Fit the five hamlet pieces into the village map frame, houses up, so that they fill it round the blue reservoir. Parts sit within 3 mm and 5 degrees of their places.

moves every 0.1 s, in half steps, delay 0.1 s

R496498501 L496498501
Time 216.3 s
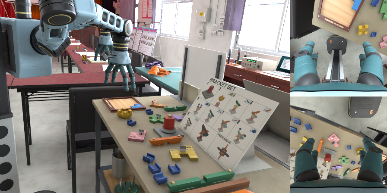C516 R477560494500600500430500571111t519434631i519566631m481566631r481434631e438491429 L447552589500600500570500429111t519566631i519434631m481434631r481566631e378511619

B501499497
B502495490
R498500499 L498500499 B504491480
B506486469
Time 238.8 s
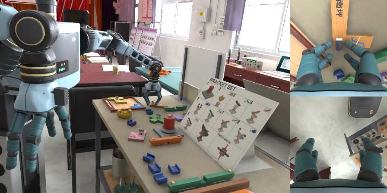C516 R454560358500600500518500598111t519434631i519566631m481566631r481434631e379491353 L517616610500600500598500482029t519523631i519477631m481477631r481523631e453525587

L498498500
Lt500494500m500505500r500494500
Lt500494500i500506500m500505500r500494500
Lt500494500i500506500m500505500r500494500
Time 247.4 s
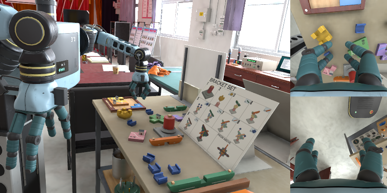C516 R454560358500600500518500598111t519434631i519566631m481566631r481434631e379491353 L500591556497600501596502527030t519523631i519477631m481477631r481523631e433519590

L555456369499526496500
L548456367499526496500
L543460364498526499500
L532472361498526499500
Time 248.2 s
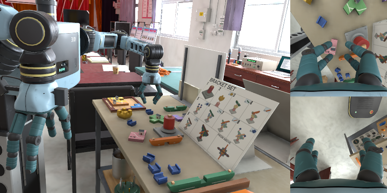C516 R454560358500600500518500598111t519434631i519566631m481566631r481434631e379491353 L508587515499600501600501499030t519523631i519477631m481477631r481523631e468525580

L457570397498524499500
L462574419498520499500
L471572439498514499500
L480564462498508499500
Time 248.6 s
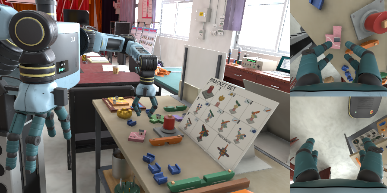C516 R454560358500600500518500598111t519434631i519566631m481566631r481434631e379491353 L503598502500600501599500489030t519523631i519477631m481477631r481523631e478529573

L487552481
L492540494
L496526499
L498516500
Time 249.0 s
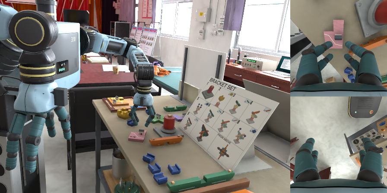C516 R454560358500600500518500598111t519434631i519566631m481566631r481434631e379491353 L502604500500600500599500488030t519523631i519477631m481477631r481523631e480532571

hold
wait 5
L497498503
hold
hold
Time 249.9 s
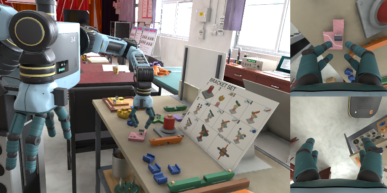C516 R454560358500600500518500598111t519434631i519566631m481566631r481434631e379491353 L502605500500600500599500488030t519523631i519477631m481477631r481523631e479533571

L499500502
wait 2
L499514502t500503500i500496500m500496500r500504500
L499528502
L499544502498500500500i500497500r500503500
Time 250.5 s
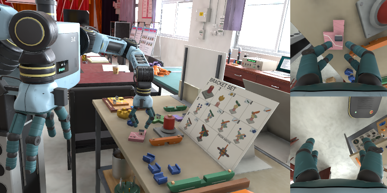C516 R454560358500600500518500598111t519434631i519566631m481566631r481434631e379491353 L502606500500600500599500488032t519524631i519476631m481476631r481524631e479533571

L498552500e504512493
L498550500
L498540500
L498528500
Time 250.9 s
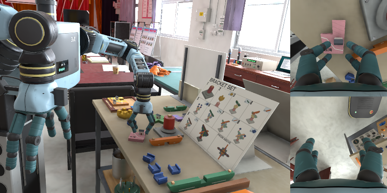C516 R454560358500600500518500598111t519434631i519566631m481566631r481434631e379491353 L502614500500600500599500488036t519526631i519474631m481473631r481526631e480535570

hold
L499508502
hold
hold
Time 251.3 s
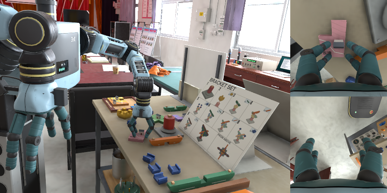C516 R454560358500600500518500598111t519434631i519566631m481566631r481434631e379491353 L502616500500600500599500488036t519526631i519474631m481473631r481526631e480536569

L498500500
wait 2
Lt500488500i500512500m500511500r500488500
hold
Lt500488500i500512500m500511500r500488500
Li500505500m500505500r500495500
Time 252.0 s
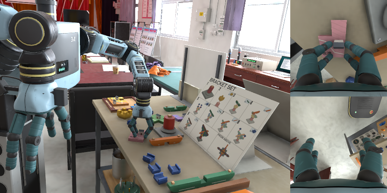C516 R454560358500600500518500598111t519434631i519566631m481566631r481434631e379491353 L502616500500600500599500488019t519517631i519482631m481481631r481518631e480536569

Lt500500499i500500499m500505500r500496500
Lt500494498i500509497m500505498r500494498
Lt500485494i500522491m500517493r500482492
Lt500478490i500533483m500526485r500473484
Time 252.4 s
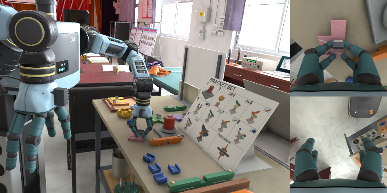C516 R454560358500600500518500598111t519434631i519566631m481566631r481434631e379491353 L502616500500600500599500488017t519515631i519482631m481490629r481509629e480536569

L498492500t500476488i500536480m500526484r500474483
L498480500t500478489i500534481m500521487r500480487
L499462502t500479490i500533483m500519489r500481489
L499440504i500532483r500482489
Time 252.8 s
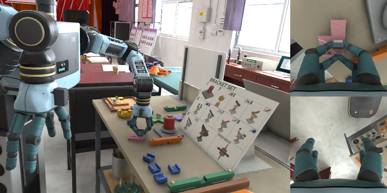C516 R454560358500600500518500598111t519434631i519566631m481566631r481434631e379491353 L502614500500600499599500488015t519514631i519483631m481494627r481504627e480535570

L501416514500504500500t500480491m500518490
L505394530500514500500
L510386557500524502500
L517392586500534502500t500481491i500531484r500483490
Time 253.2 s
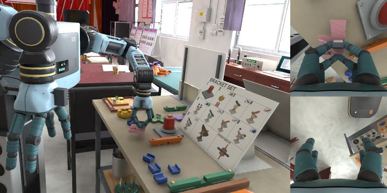C516 R454560358500600500518500598111t519434631i519566631m481566631r481434631e379491353 L503600504501600499598499483015t519514631i519483631m481494627r481504627e476530574

L523410614500538502500
L528430633502542500500
L529448645502542500500
L527462652502542500500
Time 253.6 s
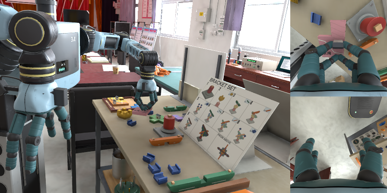C516 R454560358500600500518500598111t519434631i519566631m481566631r481434631e379491353 L506588519500600499594500465015t519514631i519483631m481494627r481504627e462524584

L517472654500542500500
L503482656502542500500
L484492656502540500500e393488524
L465500653502540500500e385492520
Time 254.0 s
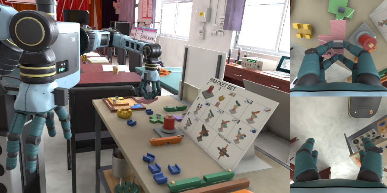C516 R454560358500600500518500598111t519434631i519566631m481566631r481434631e379491353 L509584543500600499583499445015t519514631i519483631m481494627r481504627e446521589

L446508649502540500500
L431512640502540500500
L414518628502540500500
L396522614502540500500e374486481
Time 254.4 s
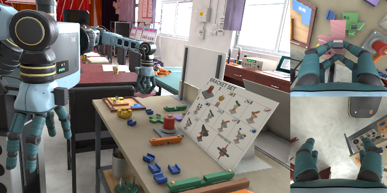C516 R454560358500600500518500598111t519434631i519566631m481566631r481434631e379491353 L500586568500600499568499427015t519514631i519483631m481494627r481504627e427519590

L381528597502542501500e370486472
L374536582502542501500e372484463
L377548569500540502500e392486460
L390562557500536500500
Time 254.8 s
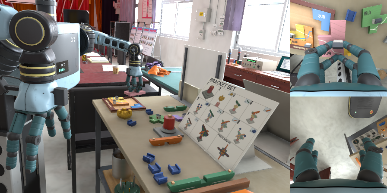C516 R454560358500600500518500598111t519434631i519566631m481566631r481434631e379491353 L484590581500600500552500415015t519514631i519483631m481494627r481504627e407517585

L414572544500530500500
L443576528
L469568516
L485558506
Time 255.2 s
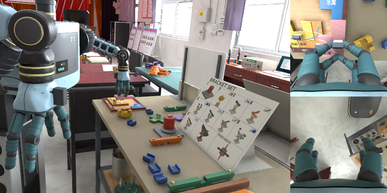C516 R454560358500600500518500598111t519434631i519566631m481566631r481434631e379491353 L470603588500600499539499408015t519514631i519483631m481494627r481504627e401516582

L494542501e510510506
L498528500
hold
L500506500
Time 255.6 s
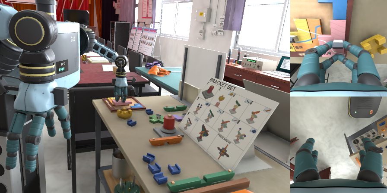C516 R454560358500600500518500598111t519434631i519566631m481566631r481434631e379491353 L469608588500600500538500408015t519514631i519483631m481494627r481504627e403517582

hold
hold
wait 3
L501500498
hold
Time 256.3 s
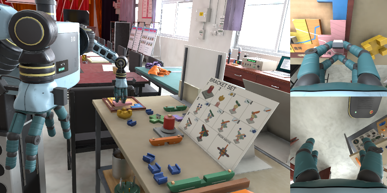C516 R454560358500600500518500598111t519434631i519566631m481566631r481434631e379491353 L470609588500600500538500408015t519514631i519483631m481494627r481504627e403517583

hold
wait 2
L500500498500502502500
L501502498501502504500
L503502497503502505500
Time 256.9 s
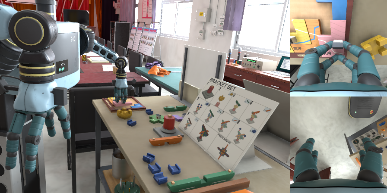C516 R454560358500600500518500598111t519434631i519566631m481566631r481434631e379491353 L470609588499600500538500407015t519514631i519483631m481494627r481504627e403517583

L503504497503502505500
L503506495t499482492m500517490
L501508498501502504500
L500512498500502502500
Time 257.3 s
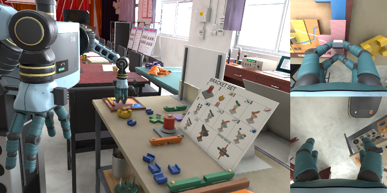C516 R454560358500600500518500598111t519434631i519566631m481566631r481434631e379491353 L470610587497600501537502407015t518514631i519483631m481494627r481504627e405517584

L500512500
L500514500
L500514500
L500514498
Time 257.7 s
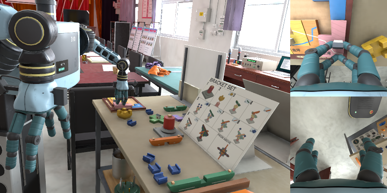C516 R454560358500600500518500598111t519434631i519566631m481566631r481434631e379491353 L470612587496600501536503407015t518514631i519483631m481494627r481504627e407518585

L500514498
L500512498
L500498500
hold
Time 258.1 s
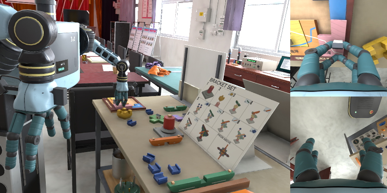C516 R453560358500600500518500598111t519434631i519566631m481566631r481434631e379491353 L470613587497600501537503407015t518514631i519482631m481494627r481504627e408518585

L502494500t501482492i500532483
hold
hold
hold
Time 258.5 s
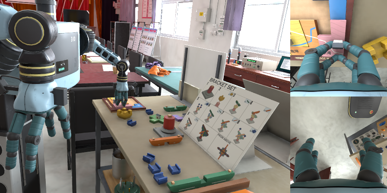C516 R454560358500600500518500598111t519434631i519566631m481566631r481434631e379491353 L470613587496600501536503407015t519514631i519482631m481494627r481504627e407517585

hold
L500500500500498500500
L498500499500496500500
L498502499
L498504499500496500500
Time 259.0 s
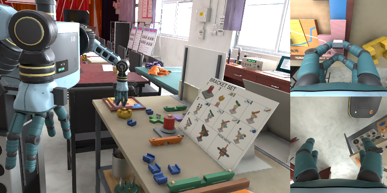C516 R454560358500600500518500598111t519434631i519566631m481566631r481434631e379491353 L470613587496600501538503408015t519514631i519482631m481494627r481504627e407517585

L498506500
L500508500i500533482m500518489
hold
hold
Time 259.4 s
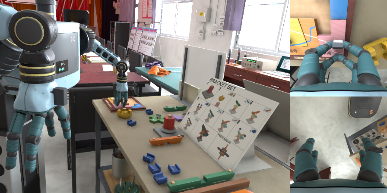C516 R454560358500600500518500598111t519434631i519566631m481566631r481434631e379491353 L470614587496600501539503408015t519514631i519483631m481494627r481504627e408518585

hold
hold
L500502498t500490496i500520492m500510495r500490495
L500504498t500499500i500502500m500501500r500499500
Lt500502500i500498500m500498500r500502500
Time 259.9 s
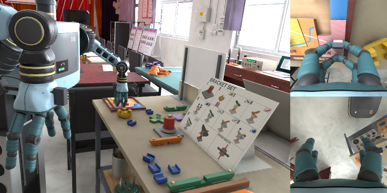C516 R454560358500600500518500598111t519434631i519566631m481566631r481434631e379491353 L470614587496600501539503408017t519515631i519481632m481493628r481505628e408518585

Lt500504500i500496500m500496500r500504500
L498502500t500508500i500493499m500490501r500511501
Lt500509500i500493499m500488502r500513502
Lt500505500i500493499m500489502r500513502
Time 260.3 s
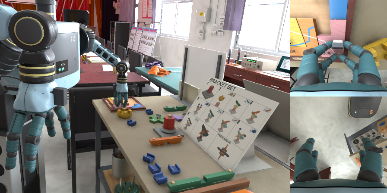C516 R454560358500600500518500598111t519434631i519566631m481566631r481434631e379491353 L470615587496600501539503408032t519523631i519475631m481484629r481515629e408518585

L500498500i500496500m500492502r500509502
L500486500i500502500
L500472500m500497501r500504501
L501452498
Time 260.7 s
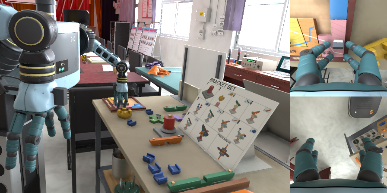C516 R454560358500600500518500598111t519434631i519566631m481566631r481434631e379491353 L470613587496600501539503408033t519524631i519475631m481478631r481522631e407517585

L509436494e475492490
L526420481m500499500e488496495
L550412467e509502504
L574418449500494500500e541504517
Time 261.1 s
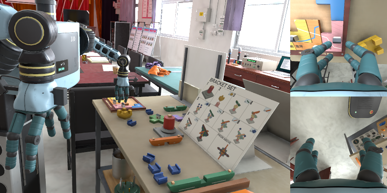C516 R454560358500600500518500598111t519434631i519566631m481566631r481434631e379490353 L473602585497600502539503408031t519524631i519476631m481477631r481523631e405516584

L594428436500488500500e570514526
L606442427500480498500e591518529
L613454421498472499500e610522529
L616468418497468497500e619520523
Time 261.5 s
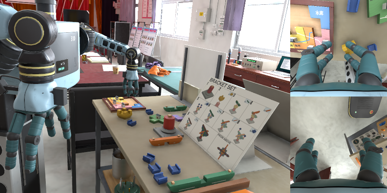C516 R454560358500600500518500598111t519434631i519566631m481566631r481434631e379490353 L490592574497600501549502413031t519524631i519476631m481477631r481523631e417518588

L618482418499466496500e629518516
L616500418499466496500
L613516423499468496500
L604532429499470496500
